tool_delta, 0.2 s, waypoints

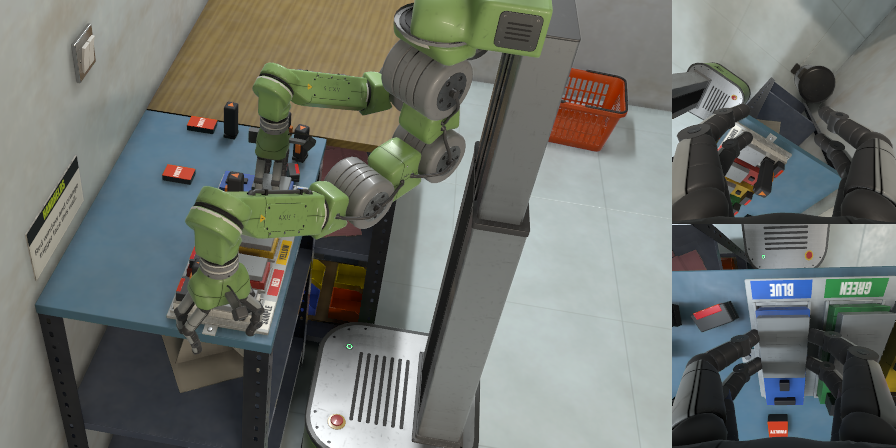R -41 1181 1431, 0 100 0, -14 0 -99, 48, tips 19 -32 146, 18 32 146, -18 31 146, -18 -33 146. L -99 1061 896, 0 100 0, -89 0 -46, 76, tips 18 46 146, 18 -46 147, -18 -46 147, -18 46 147. Base. Camera 1226, 6 67 74, 100 -9 0

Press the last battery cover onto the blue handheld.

R499500497500500500485t500520495i500472491m500472491r500528491 L500501501500500500501i500499500m500499500r500500500 B500500500
